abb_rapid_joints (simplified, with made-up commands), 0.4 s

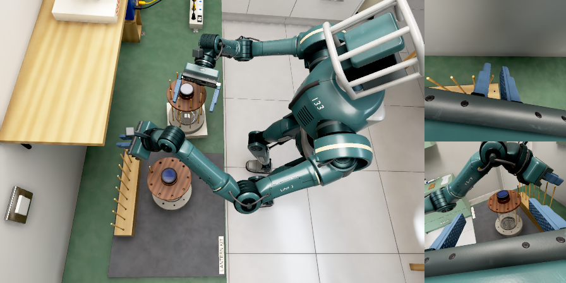R joints 60 13 -34 96 -98 65 -20, 512 72 1206, 20 94 -28, 98 -21 0, 110. L joints 70 23 -39 72 -142 69 17, 729 191 1140, 80 -16 -58, -20 -98 -1, 18. Torso joints 426. Base. Camera 499 523 1972, -6 -39 -92, -100 -4 9
T_ROB_R: MoveAbsJ [59.9,13.4,-34.0,95.9,-98.0,64.8,-20.2], v10, fine, tool0;
T_ROB_R: g_MoveTo 110.0;
T_ROB_L: MoveAbsJ [70.0,23.3,-38.8,72.0,-141.8,69.2,16.5], v10, fine, tool0;
T_ROB_L: g_MoveTo 17.7;
Set_torso [425.7];
Set_base [0.0,0.0,0.0];

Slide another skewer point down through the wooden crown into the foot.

T_ROB_L: MoveAbsJ [67.4,23.3,-39.5,71.3,-142.8,65.9,16.6], v80, fine, tool0;
